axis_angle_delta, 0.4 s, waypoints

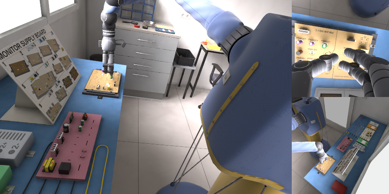R 650 -307 90, -8 10 -99, -24 97 11, 5, tips 0 -15 175, 15 17 179, -15 7 175. Camera 428 577 531, 0 -84 -53, -98 -11 17

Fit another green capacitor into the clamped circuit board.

position: 0.0 14.4 0.4; rotation: -0.18 -0.17 0.97 8.1; gripper: 1.1; thumb: 0.0 -0.2 0.1; index: 0.0 0.0 0.0; middle: 0.0 0.9 0.4
